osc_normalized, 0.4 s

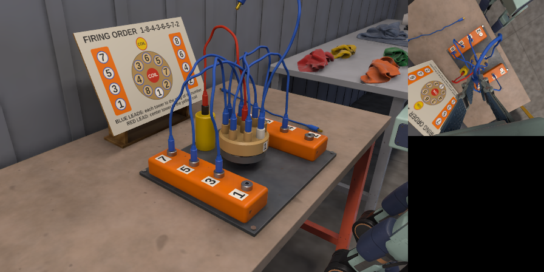R 450 299 1261, -2 -2 -100, -95 31 1, 16. Base. Camera -32 1007 1311, 58 -68 -45, -76 -65 0

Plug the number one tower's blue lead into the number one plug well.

[-0.201, 0.472, -0.051, -0.122, -0.022, 0.436, 1.00, 0.000, 0.000, 0.000]
